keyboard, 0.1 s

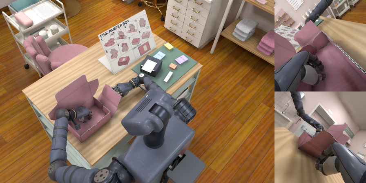R -97 1362 921, -59 71 -38, -60 -71 -38, 0, tips 15 37 124, 21 51 126, 4 50 125, -12 51 122, -28 105 102. L -266 1374 778, 7 99 9, -71 12 -70, 12, tips 15 -33 125, 21 -61 125, 4 -60 126, -13 -61 122, -27 -63 109. Base. Camera 2233, 2 81 59, 100 -3 0

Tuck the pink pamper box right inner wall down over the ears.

R> a9 r1 s9 k1 q4 j1 thumb 0 1 0 L> z6
